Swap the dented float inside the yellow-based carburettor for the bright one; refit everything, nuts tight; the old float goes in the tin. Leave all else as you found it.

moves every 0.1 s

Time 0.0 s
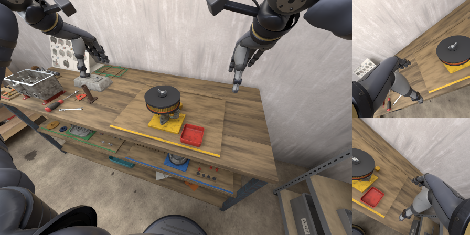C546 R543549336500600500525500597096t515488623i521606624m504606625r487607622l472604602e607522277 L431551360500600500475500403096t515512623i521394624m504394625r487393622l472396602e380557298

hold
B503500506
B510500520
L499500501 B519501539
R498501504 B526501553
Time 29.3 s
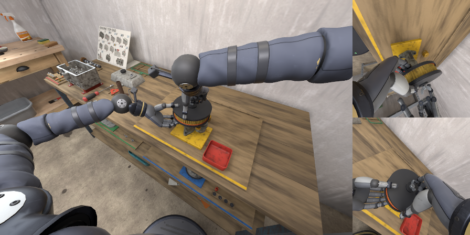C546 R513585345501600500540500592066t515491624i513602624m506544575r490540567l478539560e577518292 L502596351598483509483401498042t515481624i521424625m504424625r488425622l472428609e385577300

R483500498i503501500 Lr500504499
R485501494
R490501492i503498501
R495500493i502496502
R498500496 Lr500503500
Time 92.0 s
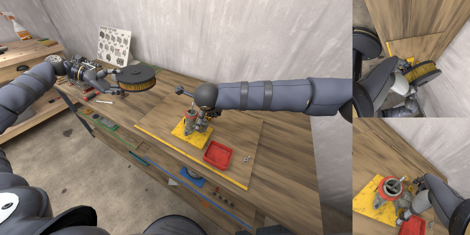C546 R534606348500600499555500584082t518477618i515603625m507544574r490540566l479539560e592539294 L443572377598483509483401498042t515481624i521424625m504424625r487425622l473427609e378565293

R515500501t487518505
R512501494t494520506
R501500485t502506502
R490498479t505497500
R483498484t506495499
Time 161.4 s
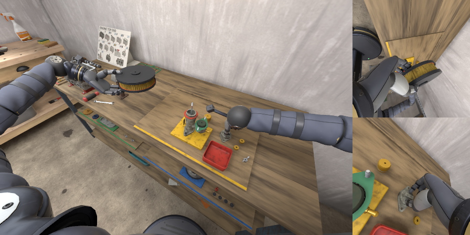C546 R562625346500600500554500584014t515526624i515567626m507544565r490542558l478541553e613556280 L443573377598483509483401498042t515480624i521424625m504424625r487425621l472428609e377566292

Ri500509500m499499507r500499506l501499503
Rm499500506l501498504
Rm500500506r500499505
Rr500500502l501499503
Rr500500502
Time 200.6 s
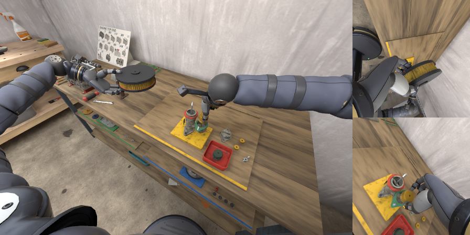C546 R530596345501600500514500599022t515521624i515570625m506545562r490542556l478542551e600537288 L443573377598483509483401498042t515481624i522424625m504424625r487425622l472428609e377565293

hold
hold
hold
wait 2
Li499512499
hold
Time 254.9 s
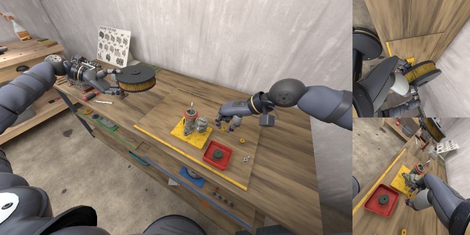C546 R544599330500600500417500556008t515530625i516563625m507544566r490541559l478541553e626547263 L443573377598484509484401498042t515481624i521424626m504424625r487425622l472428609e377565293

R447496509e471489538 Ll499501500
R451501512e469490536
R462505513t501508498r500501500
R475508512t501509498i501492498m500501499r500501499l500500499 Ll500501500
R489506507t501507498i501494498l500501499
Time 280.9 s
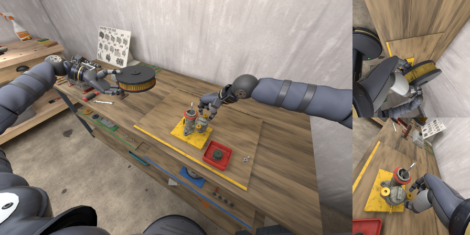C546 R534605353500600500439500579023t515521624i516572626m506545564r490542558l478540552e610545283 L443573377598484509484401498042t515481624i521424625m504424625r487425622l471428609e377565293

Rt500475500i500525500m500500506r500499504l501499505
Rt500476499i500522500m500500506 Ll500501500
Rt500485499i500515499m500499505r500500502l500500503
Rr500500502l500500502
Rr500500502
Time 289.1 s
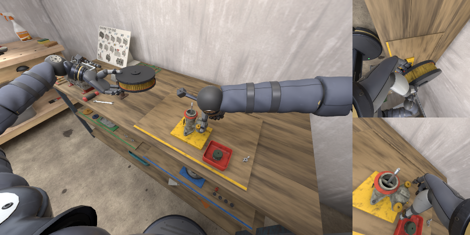C546 R534606344500600500554500584068t515490624i516603625m506543574r490541566l479539559e593536292 L443573377598484509484401498042t515481624i521424625m504424625r487425621l472428609e377565292

R490501508
R489500509
R491499509
R492499512t508503502
R494499514t511506503
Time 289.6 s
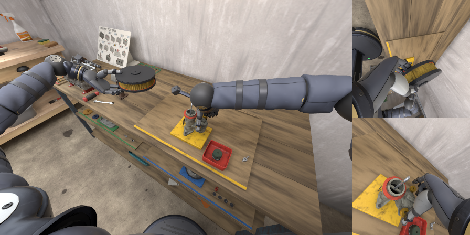C546 R530606348500600499553500585076t507482620i516603625m506543574r490541566l479539559e588537295 L443573377598484509484401498042t515481624i521424625m504424625r487425621l472428609e377565293

R498500515t513511505
R500501513t511516506
R494501507t504516505
R487499498t498504501
R485498486t495497499
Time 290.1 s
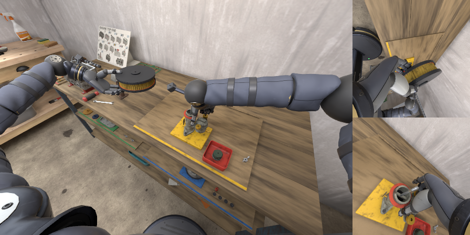C546 R525606351500600500554500584063t519495625i516603625m506543574r490541566l479539559e584538297 L443573377598484509484401498042t515481624i521424625m504424625r487425621l472428609e377565292

R490498479t495495499e496494500
R500499481 Lt498479495
R509499486
R512499489
R510499490
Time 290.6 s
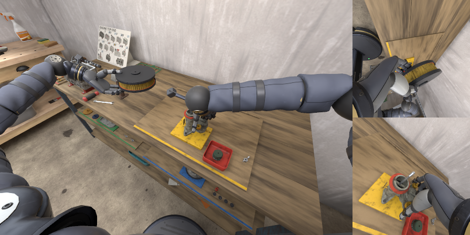C546 R526605344500600500553500585068t515491624i518604625m506543574r490541566l479539559e586536295 L443573377598484509484401498042t515481624i521424625m504424625r487425622l472428609e377565292

R508500488
R507500485i495496501
R504500483i493492502
R503500484i493487504
R507501490i497484506
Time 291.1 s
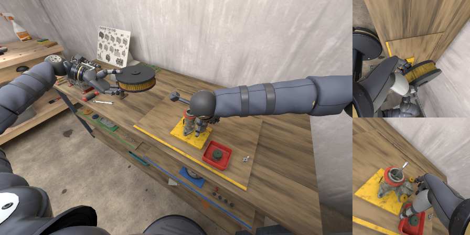C546 R529605338500600500554500584068t515491624i513604624m506543574r490541566l479539559e589536294 L443573377598484509484401498042t515481624i521424625m504424625r487425622l472428609e377565293

R511501497i500487504
R509501500i501499501
Ri502505499
Ri502508498
R500499499
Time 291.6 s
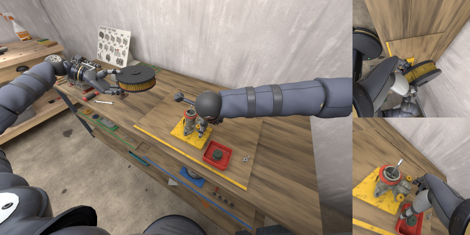C546 R532605338500600500554500584066t515491624i515601625m506543574r490541566l479539559e593536292 L443573377598484509484401498042t515481624i521424625m504424625r487425622l472428609e377565293

hold
hold
hold
hold
hold
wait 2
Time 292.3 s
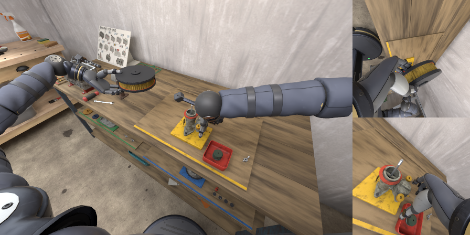C546 R532605338500600500554500584067t515491624i515601625m506543574r490541566l479539559e593536292 L443573377598484509484401498042t515481624i521424625m504424625r487425622l472428609e377565293

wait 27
Lt499479495
hold
hold
R505500510
R508501520e500500500
R502501519
R493500513
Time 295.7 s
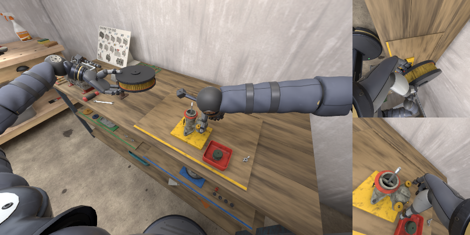C546 R534606343500600500554500584067t515491624i515601625m506543574r490541566l479539559e592536293 L443573377598484509484401498042t515481624i521424625m504424625r487425622l472428609e377565293

R489499509
R490499509
R491499511t508502501
R493499514t511504502 Ll501501500
R497499515t513509504
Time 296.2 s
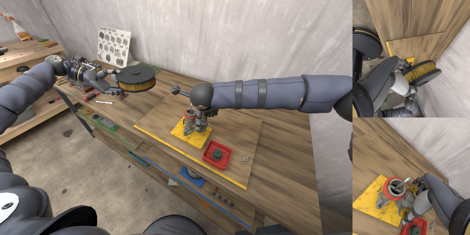C546 R529606349500600499553501585077t509481620i515601625m506543574r490541566l479539559e587538296 L443573377598484509484401498042t515481624i521424625m504424625r487425622l472428609e377565293

R500500515t512513505
R496501509t505514505 Ll500501500
R488500500t500505502
R485498487t496499500
R488498479t495497499e496494500
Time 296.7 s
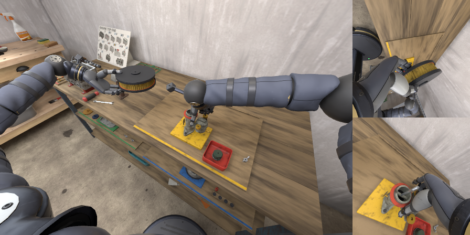C546 R525606351500600500554500584064t519494625i515601625m506543574r490541566l479539559e583538297 L443573377598484509484401498042t515481624i521424625m504424625r487425621l472428609e377565293

R498499480t496497499
R508499485
R512499489
R511499491
R509500488 Ll500501500
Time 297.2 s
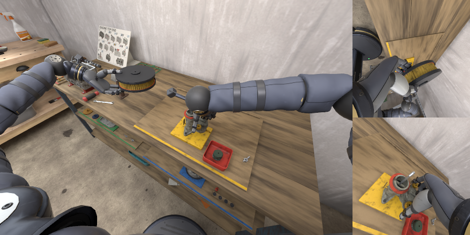C546 R526605343500600500553500585068t515491624i520603625m506543574r490541566l479539559e587536295 L443573377598484509484401498042t515481624i521424625m504424625r487425622l472428609e377565292

R509500485i494500500
R507500483i492497500
R506501484i490491502
R509501488i492484505 L503497497
R512501496i497484506 L500498498
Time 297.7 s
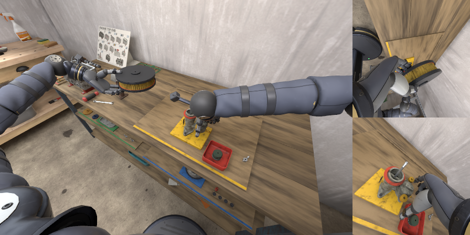C546 R529605338500600500553500585068t515491624i512604624m506543574r490541566l479539559e590536293 L443573377598484509484401498042t515481624i521424625m504424625r487425621l472428609e377565293

R514501510i501495502
R511501520i503502500e504500498 Lm501509497
R502501519i503504499 L501499500
R493500513
R489499509 Lm500509498
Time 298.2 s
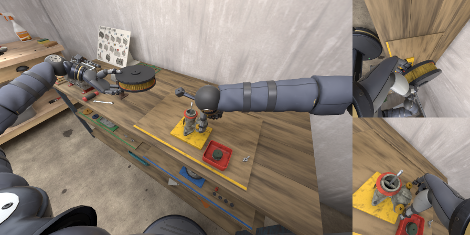C546 R532606345500600499554500584067t512490624i515600626m506543574r490541566l479539559e591537293 L443573377598484509484401498042t515481624i521424625m505424625r487425621l472428609e377565293

R490499509
R492499511t507502501
R494499514t511505503i500504499
R497499515t513509504
R499500514t513515506
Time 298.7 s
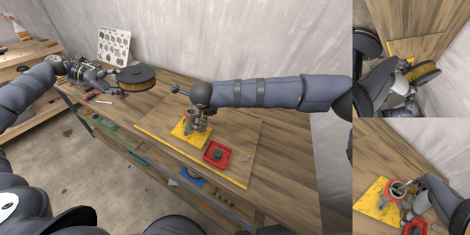C546 R529605351500600500553500585078t515480620i515602625m506543574r490541566l479539559e587538296 L443573377598484509484401498042t515481624i521424625m504424625r487425621l472428609e378565293

R495501509t507517506
R488500501t500508502
R485498488t496499500e490496503
R488498479t495496499e496494500
R498499480t496495499
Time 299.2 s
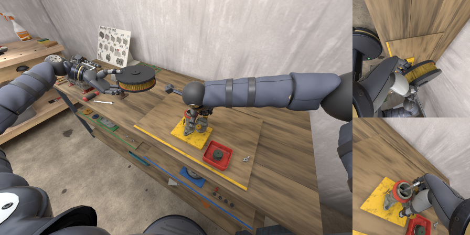C546 R524606350500600500554500584064t518494625i515603625m506543574r490541566l479539559e583537297 L443573377598484509484401498042t515481624i521424625m504424625r487425621l472428609e377565293

R508499485
R512499489
R511499490
R509500488
R507500485i497496501
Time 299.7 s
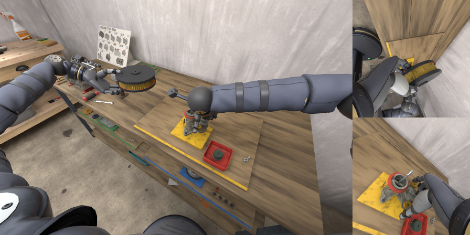C546 R528605342500600500553500585071t515490624i519610623m506543574r490541566l479539559e589536294 L443573377598484509484401498042t515481624i521424625m504424625r487425621l472428609e378565292

R504500484i497492503 Lt499478495
R501500485i496487504
R505501490i497485505
R510501495i499488504
R510501499i500501500
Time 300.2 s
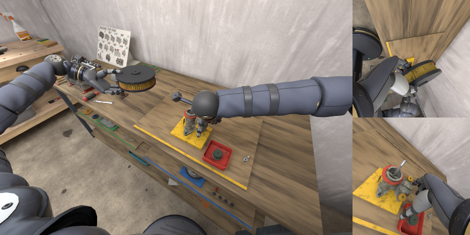C546 R531605338500600500554500584064t515490624i514596626m506543574r490541566l479539559e592536293 L443573377598484509484401498042t515481624i521424625m504424625r487425621l472428609e378565293

Ri501506498
hold
Ri501504499
hold
hold
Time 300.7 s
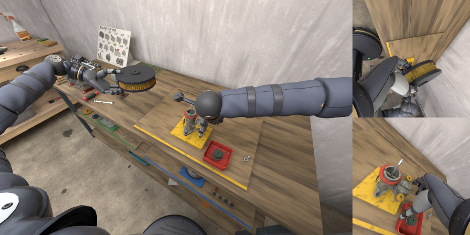C546 R532605338500600500554500584067t515490624i515601625m506543574r490541566l479539559e593536292 L443573377598484509484401498042t515481624i521424625m504424625r487425621l472428609e377565293

hold
Ri500501500
hold
hold
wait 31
R505500510e499498500
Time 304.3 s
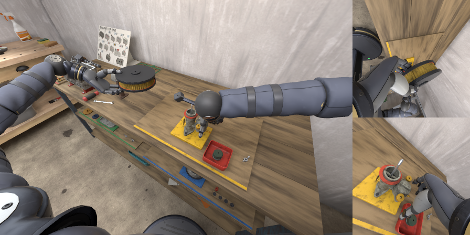C546 R532605338500600500554500584067t515490624i515602625m506543574r490541566l479539559e593536292 L443573377598484509484401498042t515481624i521424625m504424625r487425621l472428609e377565293

R508500520
R502500520
R493501514
R489500509
R490499508
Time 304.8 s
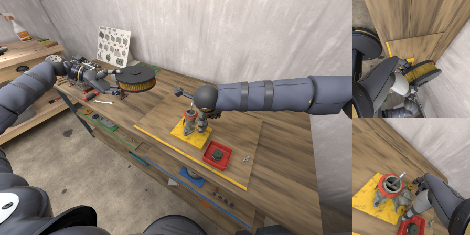C546 R532606346500600499554500584069t510489623i515602625m506543574r490541566l479539559e590537294 L443573377598484510484401498042t515481624i521424625m504424625r487425621l472428609e377565293

R491499511t508503502
R494499514t510505503
R498499515t512510505
R501500513t510515506
R496501508t504515505
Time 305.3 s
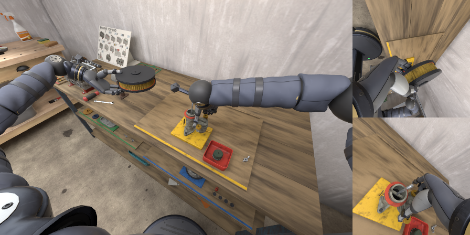C546 R529606352500600500554500584068t519489624i515602625m506543574r490541566l479539559e587538296 L443573377598484509484401498042t515481624i521424625m504424625r487425621l472428609e378565293

R487500500t499505502
R484498488t496498499e489496503
R488498479t496496499e495493500
R499499480t497496499
R508499485
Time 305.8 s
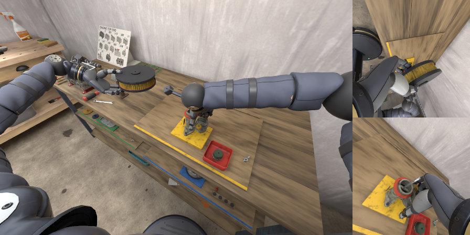C546 R524605346500600500554500584066t516491624i515602625m506543574r490541566l479539559e584536296 L443573377598484509484401498042t515481624i521424625m504424625r487425621l472428609e378565293

R512499489
R510500491
R509500488
R508500485i497498500
R505500483
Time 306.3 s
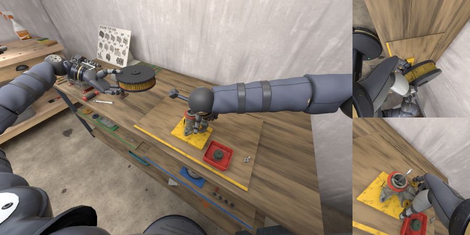C546 R528605341500600501553499585072t515491624i520611622m506543574r490541566l479539559e589536293 L443573377598484509484401499042t515481624i521424625m504424625r487425621l472428609e378565292

R503501483i495490503
R505502487i495487504
R510502496i498488504
R514501511i499500500
R513501520i501506499
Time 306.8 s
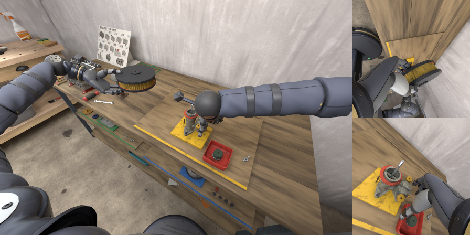C546 R533605340500600500554500584065t515491624i513597626m506543574r490541566l479539559e593536292 L443573377598484509484401498042t515481624i521424625m504424625r487425621l472428609e378565293

R503501519i502506499e495501503
R493500513e490499505
R488499509e487499506
R489499509
R492499512t507501501
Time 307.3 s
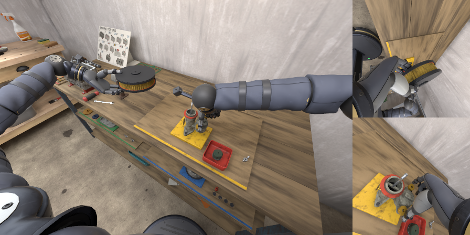C546 R531606347500600499553500585071t507487622i515603625m506543574r490541566l479539559e589537295 L443573377598484509484401498042t515481624i521424625m504424625r487425621l472428609e377565293

R494499514t511504503
R497499515t513509504
R499500514t513515506 Lm500508498
R495501508t506517506
R488500500t500507502
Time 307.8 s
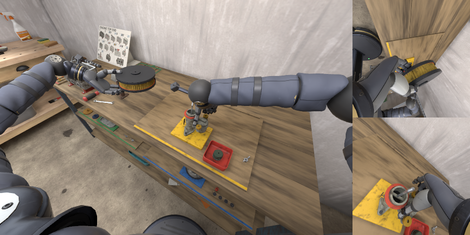C546 R528606352500600499554500584065t521493625i515603625m506543574r490541566l479539559e585538296 L443573377598484510484401498042t515481624i521424625m504424625r487425621l472428609e377565292

R485498488t498499500
R488498479t497496499 Ll499501500
R498499480t496496499
R508499485e510494495 Ll499500500
R512500489 Ll501500500
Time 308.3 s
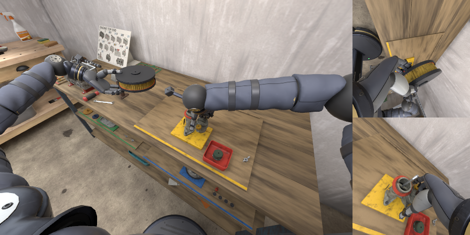C546 R525605345500600500554500584067t516491624i515603625m506543574r490541566l479539559e585537296 L443573377598484509484401498042t515481624i521424625m504424625r487425621l471428609e377565293

R510499490
R508500488
R507500486i497496501 Ll500502500
R504500485i496492503
R502500485i496487504
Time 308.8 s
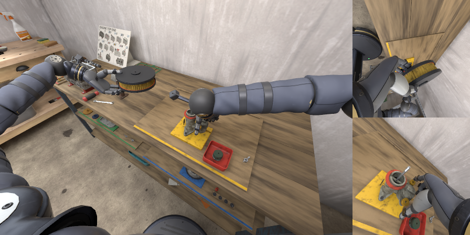C546 R529605341500600501553499585072t516491624i518613621m506543574r490541566l479539559e589536293 L443573377598484509484401498042t515481624i521424625m504424625r487425621l472428609e377565292

R506501489i496484506 Ll500501500
R510501495i499486505 Ll500501500
R510501499i500499500 Ll500501500
Ri501504499 Ll500501500
Ri502507498 Ll500501500
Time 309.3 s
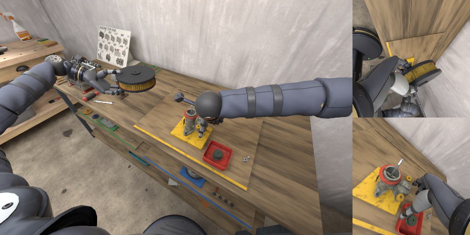C546 R532606338500600500554500584064t516491624i514596626m506543574r490541566l479539559e593536292 L443573377598484509484401498042t515481624i521424625m504424625r487425621l471428609e377565292

Ll500501500
Ll501500500
R500499500i500504499 Ll501500500
Ll500501500
hold
